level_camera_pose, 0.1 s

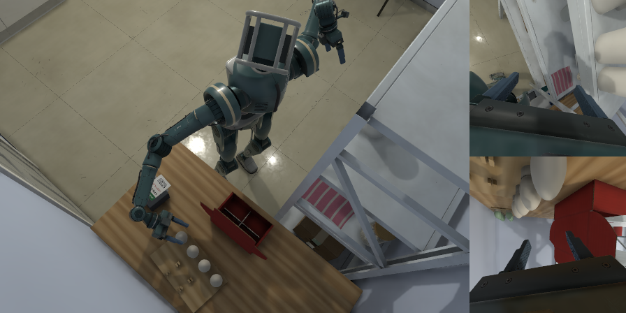R -115 1504 263, 88 38 -30, 22 24 95, 70. L 497 1135 941, 45 84 -30, 25 -44 -86, 110. Base. Camera 1671, 7 92 38, 100 -7 0
R471876316588538470522524595070 L624784485545584470525456414110 B500500500

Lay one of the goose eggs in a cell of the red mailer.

R463886318586535463535512593070
